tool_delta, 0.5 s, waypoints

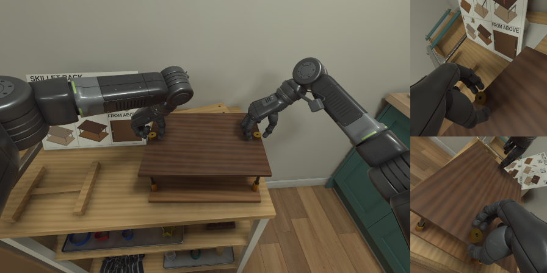R 167 433 459, 0 100 0, -100 0 -4, 35, tips 15 22 125, 24 72 126, 6 72 125, -10 40 66, -21 39 60. L -167 433 457, 0 100 0, 97 0 -25, 34, tips 15 -23 124, 24 -72 125, 6 -71 125, -10 -40 66, -21 -39 59. Base. Head 0 44. Camera 1127, 0 69 72, 100 0 0

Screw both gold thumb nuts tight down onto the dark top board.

R499501500500500507485t500506500i500492500m500491500r500500500l500500500 L500499500500500506492t501489499i500505500m500505499r500500500l500500500 B500500500
